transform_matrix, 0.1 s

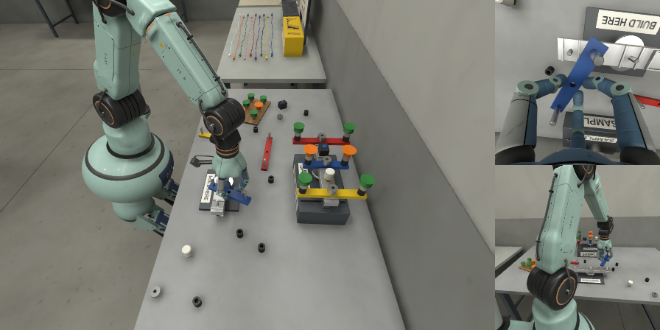R 347 -214 123, -1 -5 -100, 40 91 -5, 23, tips 0 -27 147, 15 8 144, -11 8 145. Base. Camera 451 -675 723, -8 68 -73, 100 8 -3
matrix: -0.915 0.404 -0.010 0.347 0.404 0.913 -0.054 -0.214 -0.013 -0.054 -0.998 0.123; gripper: 0.023; thumb: 0.000 -0.027 0.147; index: 0.015 0.008 0.144; middle: -0.011 0.008 0.145
base: 0.000 0.000 0.000

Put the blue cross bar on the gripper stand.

matrix: -0.984 0.179 -0.004 0.325 0.179 0.983 -0.050 -0.159 -0.005 -0.050 -0.999 0.121; gripper: 0.008; thumb: 0.000 -0.016 0.143; index: 0.016 0.004 0.144; middle: -0.010 0.000 0.143
